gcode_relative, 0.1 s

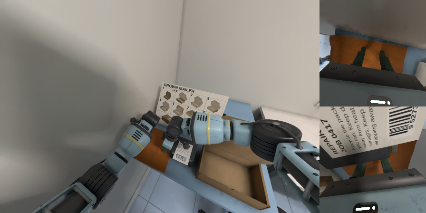R 522 -40 779, 7 16 -98, -90 43 1, 40. L 596 119 781, 17 36 -92, 90 -44 0, 40. Base. Camera 184 0 1358, 78 0 -63, 0 -100 0

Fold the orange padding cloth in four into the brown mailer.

T1 G91 G1 X0.0 Y-0.2 Z-4.9
T2 G91 G1 X0.1 Y0.3 Z-5.2
